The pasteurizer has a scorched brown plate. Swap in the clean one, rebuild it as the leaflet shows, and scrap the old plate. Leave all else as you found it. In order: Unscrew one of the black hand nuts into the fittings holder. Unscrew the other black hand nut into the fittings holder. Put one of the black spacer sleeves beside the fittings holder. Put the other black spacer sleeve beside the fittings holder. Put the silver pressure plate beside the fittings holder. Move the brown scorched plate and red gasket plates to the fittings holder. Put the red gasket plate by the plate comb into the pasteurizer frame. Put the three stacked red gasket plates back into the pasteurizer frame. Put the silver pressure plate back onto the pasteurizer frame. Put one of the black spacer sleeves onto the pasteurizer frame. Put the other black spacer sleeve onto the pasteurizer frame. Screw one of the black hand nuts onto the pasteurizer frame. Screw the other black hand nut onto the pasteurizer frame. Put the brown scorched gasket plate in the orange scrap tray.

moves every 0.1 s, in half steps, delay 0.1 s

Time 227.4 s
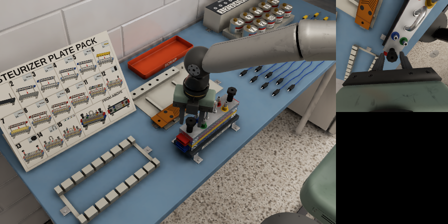C548 R523682405499600501600501493043e597582373

R500500500500384500500
R500500500500386500500
R500500500500386498500
R500500500500384498500
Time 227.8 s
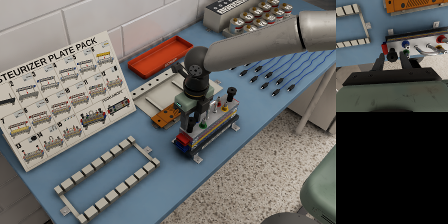C548 R523682405499600500568500573043e599580380

R500500500500384500500e503496524
R500498500500384500500
R500500500500386500500
R500500500498386500500
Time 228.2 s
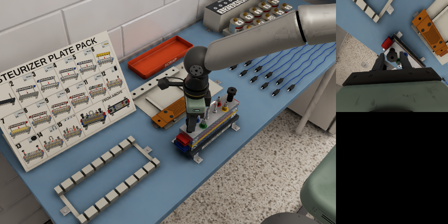C548 R523682405500600500485500599043e600580386

R500500500500384500500
R500500500500384500500
R500500500500384500500
R500500502500388500500e503502520
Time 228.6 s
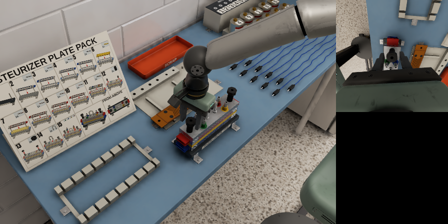C548 R523682405500600500413500550043e601579393

R500500500500408500500
R500500498500434500460
R500500500500464500460
R498500500500496500470
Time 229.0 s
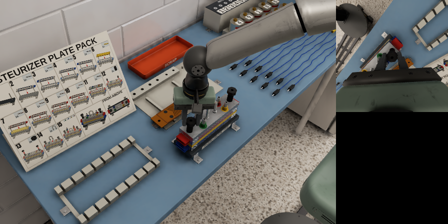C548 R523682405500600500400500490029e602580397

R498500500500544500500
R498500500500590500500
R498500500500610500500
R498500500500614500500
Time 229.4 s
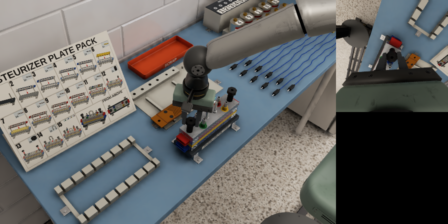C548 R523682405500600500405500532029e601580396

R498500500500614500500
R498500500500612500500
R498500500500612500500e494500466
R498500500500614500500
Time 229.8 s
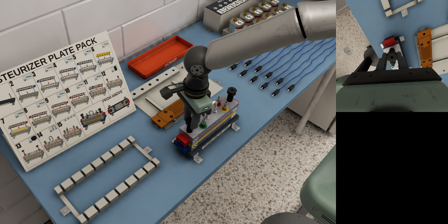C548 R523682405500600499462500593029e601580390

R498500500500614500500
R498500500500614500500
R498500500500614500500
R500502500500612500500
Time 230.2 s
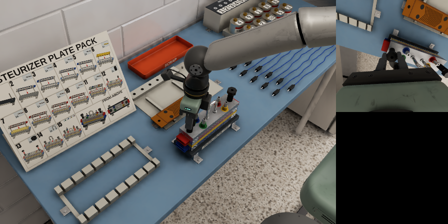C548 R523682405500600500546501589029e600580384

R500502500500614500500
R500502500500614500500e492510462
R498502500500612500500
R498502500500610498500
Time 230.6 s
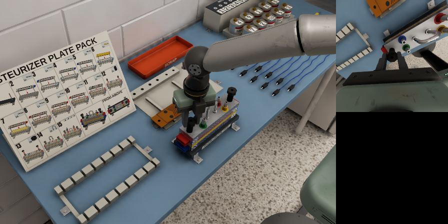C548 R523682405499600500597501522029e598581377

R498502500500610498500
R500502500500610500500
R500502500500610500500
R500502500500612498500
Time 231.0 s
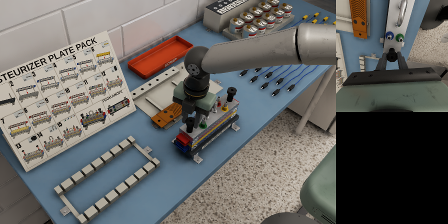C548 R523682405500600500581501441029e597583370

R498502500500612498500
R498502500500602500500e488522463
R498502500500562500500
R498502500500522500500
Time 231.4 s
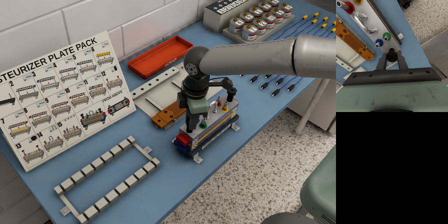C548 R523682405500600500517500401029e594587363

hold
hold
R498502500500498500514
R498502500500490500500
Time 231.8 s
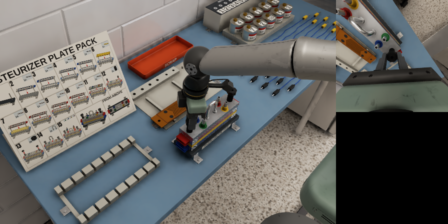C548 R523682405500600500512500401029e594588361

R500502500500450500500
R500498500500406500500
R500498500500388500500
R500500500500384500500
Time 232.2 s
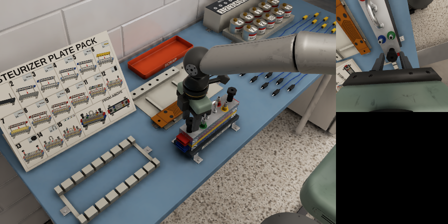C548 R523682405500600501557500418043e595586365

R500500500500384500500
R500498500500386500500
R500500500500384500500
R500500500500384500500e506492528
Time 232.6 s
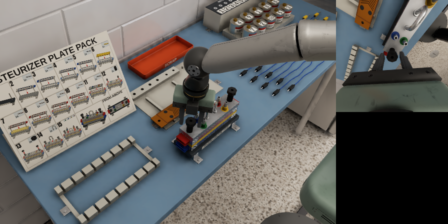C548 R523682405500600501600501493043e597582373

R500500500500386500500
R500500500500386500500
R500500502500384498500
R500500500500384498500
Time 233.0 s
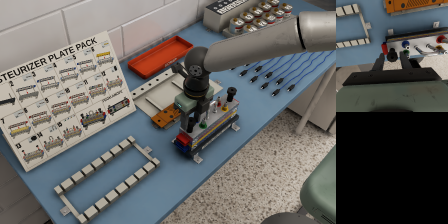C548 R523682405499600500568500574043e599581380

R500500498500386500500
R500500500500386500500
R500500500500384500500e503498524
R500500500498384500500
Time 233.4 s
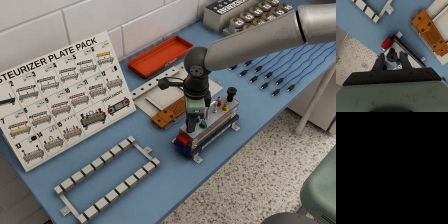C548 R523682405500600500485500599043e600580387

R502500500500384500500
R500500502500384500500
R500500500500386500500
R500500500500390500500
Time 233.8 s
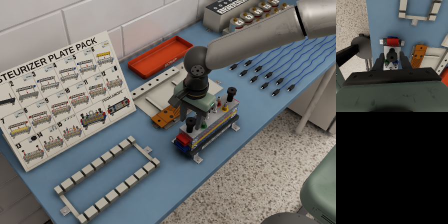C548 R523682405500600499413500550043e601580393

R500500500500408500500
R500500500500432500460
R500500500500462500460
R498500500500496500470
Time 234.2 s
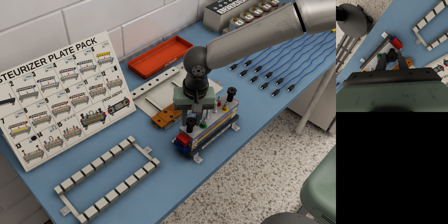C548 R523682405500600500401500490030e602580398

R498500500500546500500e497498480
R498500500500590500500
R498500500500610500500
R498500500500614500500
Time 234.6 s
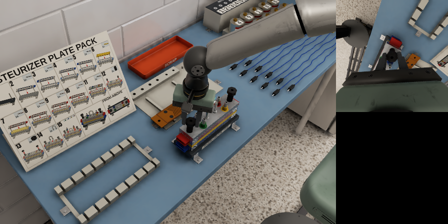C548 R523682405500600499405500533029e601580395

R498500500500614500500
R498500500500614500500
R498500500500614500500
R498500500500614500500
